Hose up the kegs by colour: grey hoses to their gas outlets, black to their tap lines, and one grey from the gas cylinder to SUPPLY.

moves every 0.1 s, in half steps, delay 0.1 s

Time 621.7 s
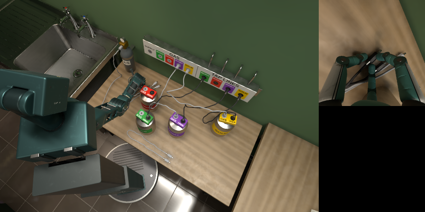C565 R456816442529591530594479473025t500479652i518510651m482511652e433739362

R504518501498500502500i501500502
R507516505
R507514505
R505508503498500500500
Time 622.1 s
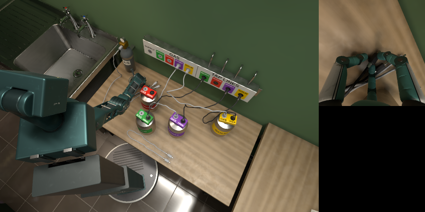C565 R457817443529591531594479473027t500480652i520512653m482511652e434738364

R502510500502500498500t500501501i500500501m501499501
R500510498507500493500t500504500i501500500m503498500
R502510498514500487500m504498500
R502510498518500480500t500504500m504498500
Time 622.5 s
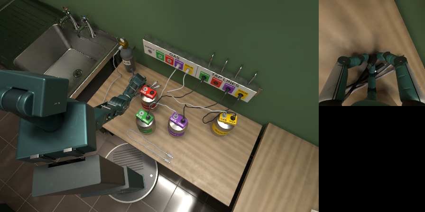C565 R458817444532589534593477472023t500483652i520512653m484509652e434738363

R500510498522500477500t500499501i499500500m499500501
R497510496524500477500t500502499i493496498m504497498
R497510495522500477500t500507497i488493495m510494495
R499508496515500485500t500510496i485491493m513492493
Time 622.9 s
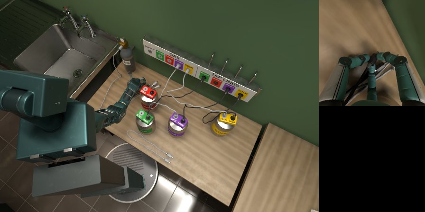C565 R458817444544576547589468468019t500485652i518510652m485508652e428746353

Rt500509496i488493494
Rt500509496
Rm513493493
hold
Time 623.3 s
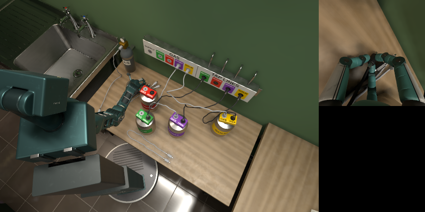C565 R458817444548572551588465466015t500486651i515509651m486508652e426748349

Rt500513493i484491491m518490489
R502500498t500526483i469482475m533481473
R502494498t500538469i457475454m544475451
R500484500t500539468i457475452m545474449
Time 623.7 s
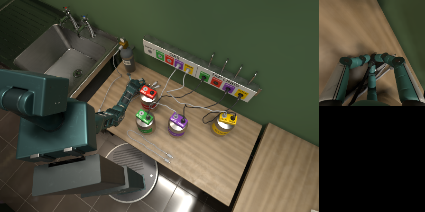C565 R458817443548572550588465466013t500486651i514508650m487507651e426748349

R500476500
R500470500t500535473i461477460m541476457
R500470500t500530479i465480469m537479466
R500480500t500528481i467481472m535480469
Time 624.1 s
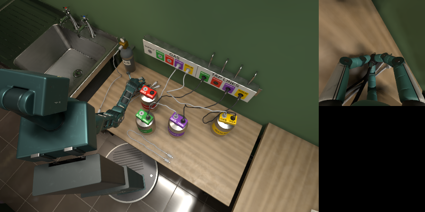C565 R458812443548572550588465467012t500487650i514508650m487507651e425749348

hold
hold
hold
hold
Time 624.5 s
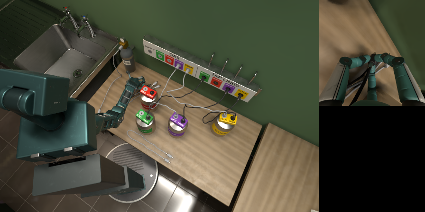C565 R458810443548572550588465466012t500487650i514508650m487507651e425749347

R493476506501500504500
R484450511501500506500
R476420513500500510500
R471406508500502512500
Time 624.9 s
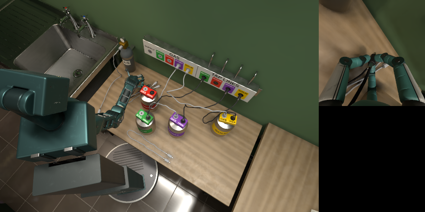C565 R455801445545574551589469466012t500487650i514508650m487507651e425749347

R470394502501504514500t500530479i465480469m537478466
R472392493499508516500t500534475i461478462m540477459
R477390488502512520500t500537471i459476456m543475453
R478390484503516526500t500538468i457475452m544474449
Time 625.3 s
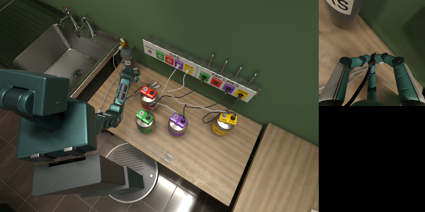C565 R450782444539578549590478463012t500487650i514508650m487507651e424749348

R481390479504518530500
R483392475504518532500
R481394469505518534500
R481396465503520536500
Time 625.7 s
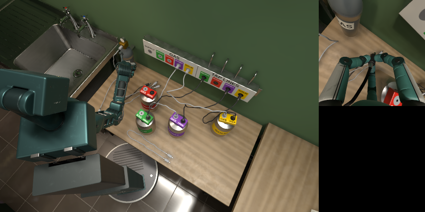C565 R445757439527584548587501450012t500487650i513508650m487507650e427747351

R480398461504518538500
R479400457504516538500
R476402452503512536500
R473404450503508534500
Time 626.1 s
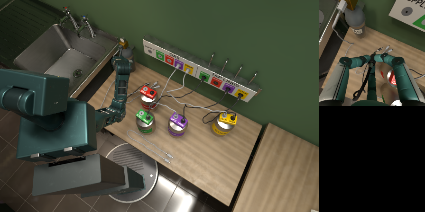C565 R440739431512587548579521442012t500487650i513508650m487507650e430745354

R473410450502504530500
R474418454504500528500
R477424458505494524500
R477428460504490520500
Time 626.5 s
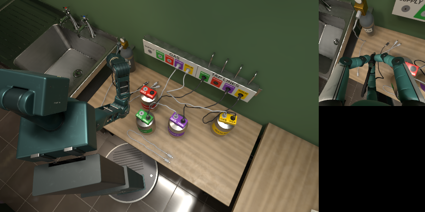C565 R434722421495586550572538441012t500487650i513508650m487507650e437740359

R478428464505486515500
R479430466507482515500
R481432465508478511500
R483434465509478506500
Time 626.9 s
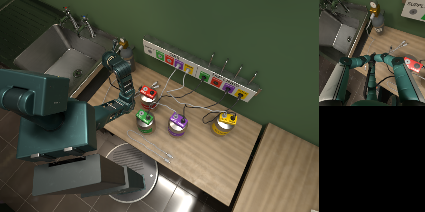C565 R429705413479582553573549453012t500487650i513508650m487507650e448732364

R485440466511476502500
R485444468513476501500
R486448470512476500500
R488450470512476498500
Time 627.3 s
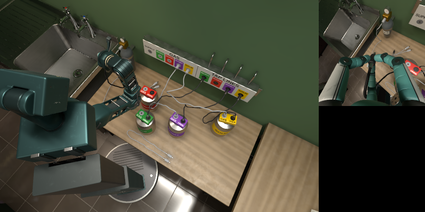C565 R426695407471578556579553468012t500487650i513508650m487507650e454726366

R488458474512478498500
R491466477510482498500
R493478485506488499500
R496486491502492500500
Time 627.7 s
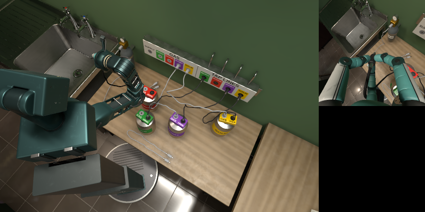C565 R424686401464574557583553484012t500487650i513508650m487507650e460720367

R497494496
hold
hold
hold
hold
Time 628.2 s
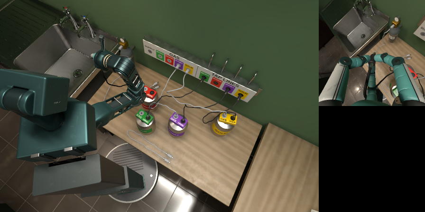C565 R423685401463574556584553486012t500487650i513508650m487507650e461718367

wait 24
R500496498
R500486498e500486500
R500472500e500472500
R500456500e500456502
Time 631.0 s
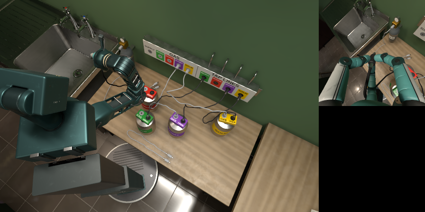C565 R423683401463574556584553486012t500487650i513508650m487507650e461717368

R500446500e505446505
R500446498e505446505
R500454500t500536471i459476456m543475453e502454502
R500458500t500532477i463478465m539477462e500458500
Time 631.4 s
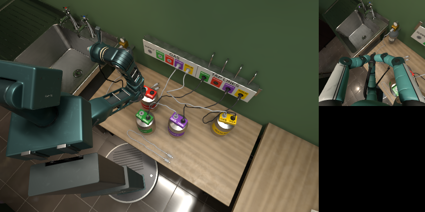C565 R423673401463574556584553486012t500487650i513508650m487507650e462707368

R500458500t500528481i467481471m535480469e498460500
R498458500e500458500
R500460500e498462498
R500470498e494470493
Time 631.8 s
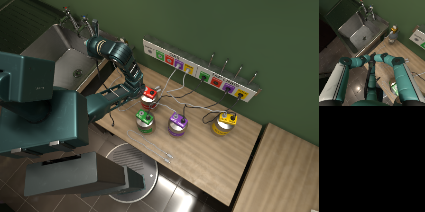C565 R423663401463574556584553486012t500487650i514508650m487507651e462696368

hold
R500498500t500530479i465480468m537478465
Rt500533475i461478462m541477459
Rt500536471i459476456m543475453
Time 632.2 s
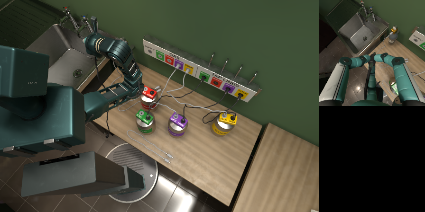C565 R423662400463574556584553486012t500487650i513508650m487507651e461695367

Rt500538469i457475453m544474449
hold
hold
hold
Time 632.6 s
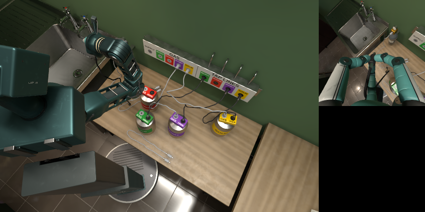C565 R424662401463574556584553486012t500487650i513508650m487507651e461694367

hold
hold
hold
hold
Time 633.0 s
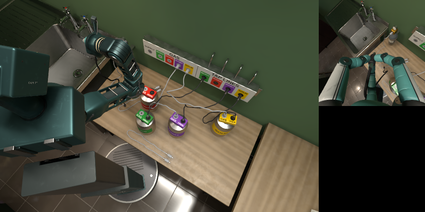C565 R424662401463574556584553486012t500487650i513508650m487507651e461694367

hold
hold
hold
hold
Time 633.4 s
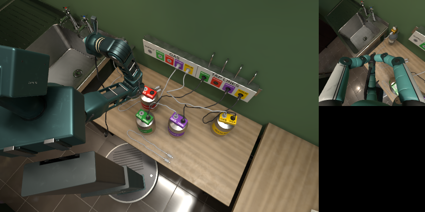C565 R423662401463574556584553486012t500487650i513508650m487507650e461694367

hold
hold
hold
hold
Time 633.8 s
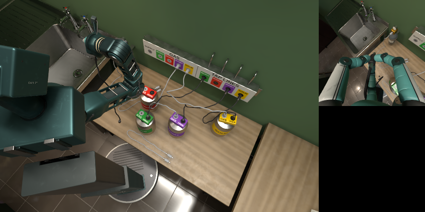C565 R424662401463574556584553486012t500487650i513508650m487507651e461694367

hold
hold
hold
hold
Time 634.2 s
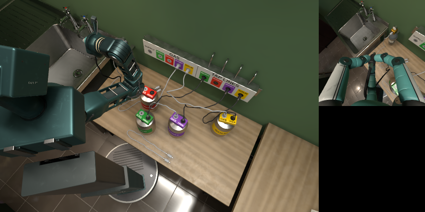C565 R424662401463574556584553486012t500487650i513508650m487507651e461694367

R498498502
R498496521498506502500
R496492542497512505500
R495492556493516507500
